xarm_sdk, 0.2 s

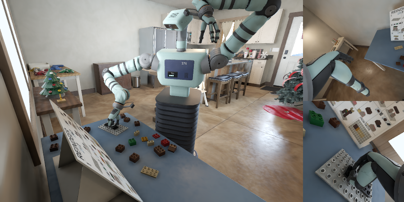R 441 -304 750, 1 0 -100, 97 -23 1, 0, tips 15 31 87, 16 48 88, 5 36 60. L 330 152 1229, 0 0 -100, -83 -57 0, 81, tips 13 10 103, 18 -89 104, 3 -90 105. Base. Camera 1067 156 1194, -88 -32 -34, -34 94 0
right.set_servo_cartesian([441.4, -304.1, 750.4, 179.6, -0.2, 76.5])
right.set_gripper_position(0)
right.move_thumb(14.7, 31.2, 86.9)
right.move_index(15.9, 48.3, 87.7)
right.move_middle(5.3, 36.4, 60.2)
left.set_servo_cartesian([329.6, 152.4, 1228.9, 179.8, -0.1, -55.6])
left.set_gripper_position(850)
left.move_thumb(12.7, 10.3, 103.3)
left.move_index(17.8, -89.0, 104.3)
left.move_middle(3.4, -89.5, 105.2)
base.move(0.0, 0.0, 0.0)

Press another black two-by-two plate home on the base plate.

right.set_servo_cartesian([440.8, -304.7, 762.1, 179.8, 0.0, 76.5])
right.move_thumb(15.2, 32.2, 88.0)
right.move_index(15.9, 47.1, 88.7)
right.move_middle(5.2, 36.4, 59.1)
left.set_servo_cartesian([331.6, 150.8, 1229.4, 179.8, -0.1, -55.6])
base.move(0.1, 0.1, 0.0)
